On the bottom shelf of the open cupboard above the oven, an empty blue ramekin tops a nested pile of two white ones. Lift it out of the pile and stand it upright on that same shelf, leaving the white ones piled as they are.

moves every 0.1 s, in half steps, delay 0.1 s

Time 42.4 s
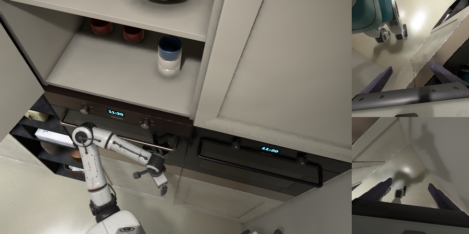C560 R606826266500600500552500415128e581769196 L497815342500600500448500585128e427736366

hold
L499486494506506499500
L495466486513514493500
L494438475523524488500
L493414467534534483500
L493400461540538477500
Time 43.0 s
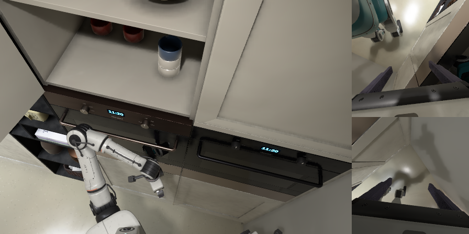C560 R606826267500600500552500415128e581769196 L496805338508599513459491591128e424732362

L495394461538538473500
L497392466536538473500
L499388468536538473500e454504472
L503386470536538475500
L504384478538538475500
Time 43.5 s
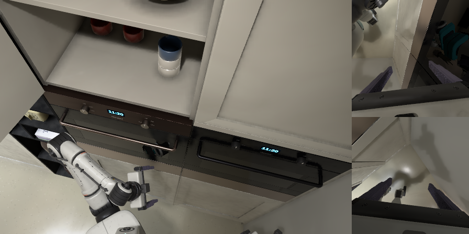C560 R606826266500600500552500415128e581769196 L495776328541583538488463592128e410728349

L504380494544532480500
L507380513552524484500
L512380527557518489500e499490484
L515378539559512495500
L512376547560506499500
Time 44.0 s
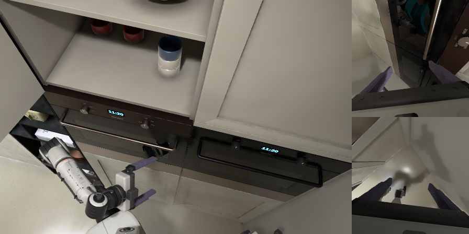C560 R606826266500600500552500415128e581769196 L497743330563553557502426567128e404729344

L510376549560502503500
L504376549562500507500
L502378548561498511500e511490493
L498380548559498515500e512492499
L494386548556496521500e508494499
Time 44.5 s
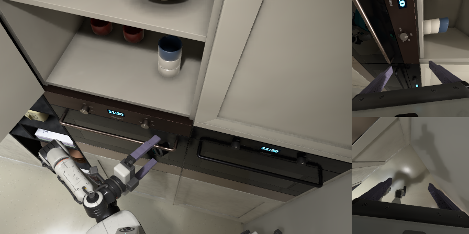C560 R606826266500600500552500415128e581769196 L498709342562519576509402517128e406725340

L492394547554494525500e504496498
L492404547550494526500e504498500
L494414550548494530500e506500504
L493426556543492536500e507500507
L497438562539490539500e509500509
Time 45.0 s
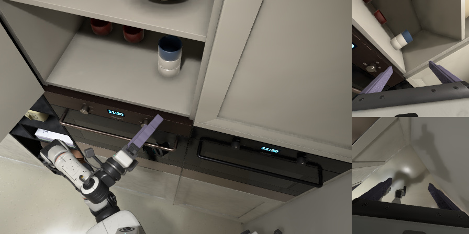C560 R606826266500600500552500415128e581769196 L496682355557498582535410473128e408724340

L502450570535490541500
L504462577532492545500
L505470579528492547500
L505478581524494546500
L507482579522496548500
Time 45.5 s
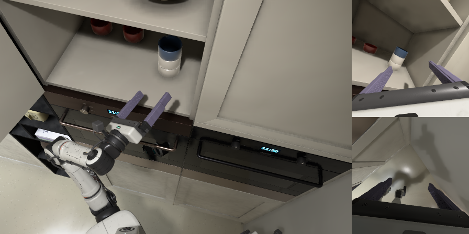C560 R606826267501600500552500415128e581769196 L496671375552496585569444455128e411724343

L505488581522500546500
L505492581520502546500
L504494577519504542500
L506498567515504537500
L504500552512504529500
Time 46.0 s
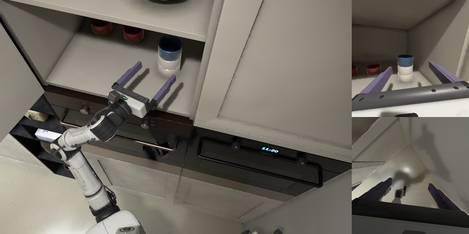C560 R606826266501600500552500415128e581769196 L498668396554503584584486447128e415725348

L503498536510504519500
L500500520507502511500
L499500508
hold
hold
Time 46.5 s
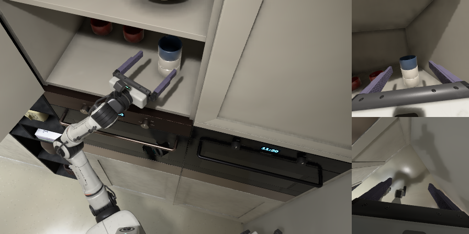C560 R606826266500600500552500415128e581769196 L498668403555505583584500445128e417725350

L502500502
L508502521
L517506542
L523508560
L530508569
L536506569
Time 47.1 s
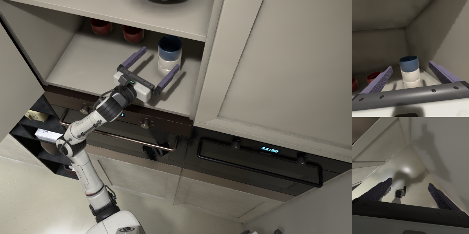C560 R606826266500600500552500415128e581769196 L501669411555505583584500445128e420726352

L539504565
L535504555
L529502543
L518500528
L511500517
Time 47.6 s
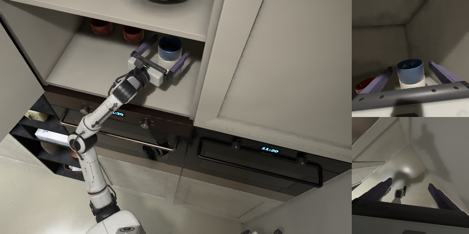C560 R606826267501600500552500415128e581769196 L510670428555505583584500445128e429725355

hold
L502500502
L500500500500502500460
L500500500500502500460
L500500500500500500460
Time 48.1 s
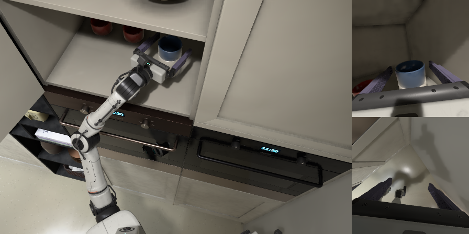C560 R606826266500600500552500415128e581769196 L512670430555505583583500445128e431725356

hold
L500500498500500500460
L500500500500500500460
L498500502500500500460
L500500500500500500490
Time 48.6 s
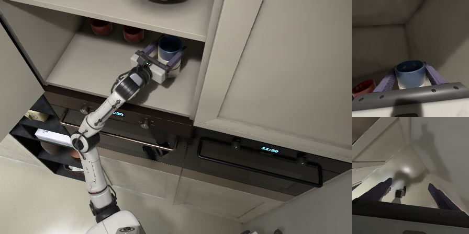C560 R606826266500600500552500415128e581769196 L512670430555505583583500444084e431725356

L500500500500500500490
L500492500500500500490
L500482500
L500474498
L500472498
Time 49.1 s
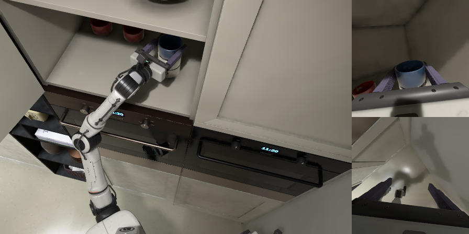C560 R606826267500600500552500415128e581769196 L512668430556505583583500444084e433724355

L500482500
L500494500
hold
hold
hold
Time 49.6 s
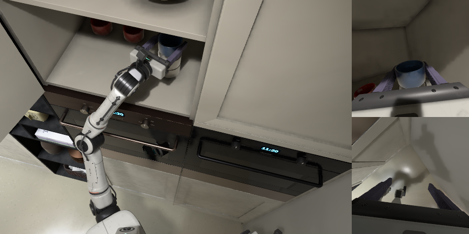C560 R606826267500600500553500415128e581769196 L512665430555505583583500444084e436723353

L481498486500496500500
L460498471500490500500e468502497
L440498455498486500500
L430500446498484500500
L424504443500482500500
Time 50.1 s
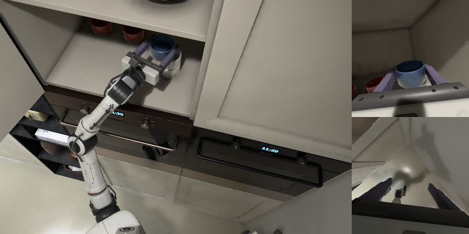C560 R606826267500600500552500415128e581769196 L502665423549505587587500451084e430723352

L424510445500482500500
L432532452498482500500
L443554459498484500500
L464574475498486502500
L483584489498492502500
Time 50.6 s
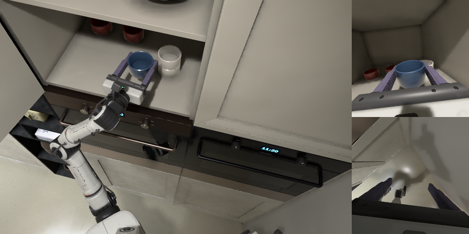C560 R606826266500600500552500415128e581769196 L484673409534504594594499466084e414726349

L496580498
L500568500
L500548500e490528521
L502530500
L502516500
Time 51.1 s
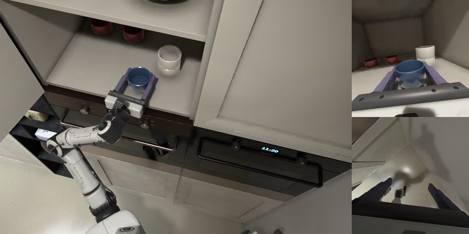C560 R606826266500600500552500415128e581769196 L483691409532505595595500468084e406736355

hold
hold
L500500500
hold
L500504500
L500508500
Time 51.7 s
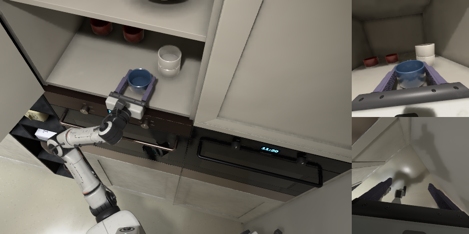C560 R606826267500600500552500415128e581769196 L483693409532506595595500468084e405737356

L500510500
L500512500
L500512500
L500500500500500500500
hold
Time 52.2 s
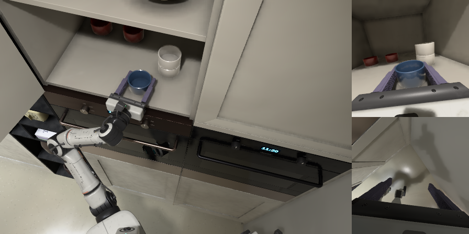C560 R606826266500600500552500415128e581769196 L483694409532505595595500468084e405739357

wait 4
L500500500498500500540
L500500500498500500540
L500500500500500500540
L500500500500500500540
L500500500500500500526
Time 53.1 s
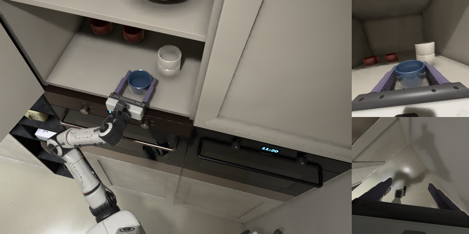C560 R606826266500600500552500415128e581769196 L483694409532505595595500468102e405739357

hold
hold
hold
hold
L497498490
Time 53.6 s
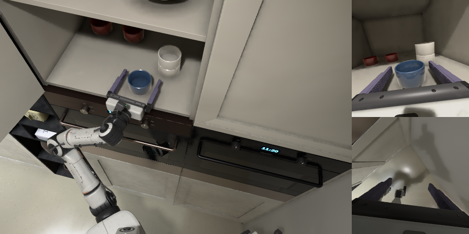C560 R606826266500600500552500415128e581769196 L483694409532505595595500468128e405739357

L492492475
L484486452
L478480432
L473476419
L473476417498498500500
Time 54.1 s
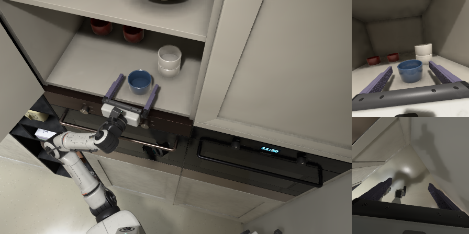C560 R606826267500600500552500415128e581769196 L480692399532505595595500468128e403736353

L473478419
L473476419
L476478430
L482484446e500484476
L491492467
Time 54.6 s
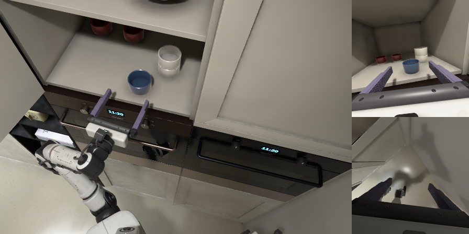C560 R606826266500600500552500415128e581769196 L473685377531506595595499469128e401729341

hold
hold
hold
hold
L500500500
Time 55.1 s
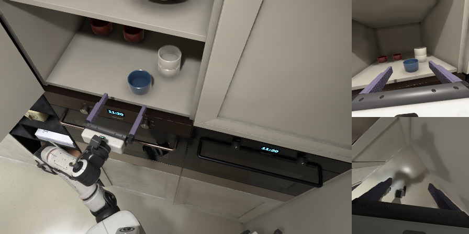C560 R606826266500600500552500415128e581769196 L471684373531506595595499469128e401728340

hold
hold
hold
hold
hold
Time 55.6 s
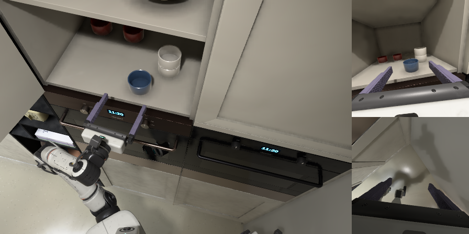C560 R606826266500600500552500415128e581769196 L471684373531506595595499469128e401728340

hold
hold
hold
hold
hold
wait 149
done
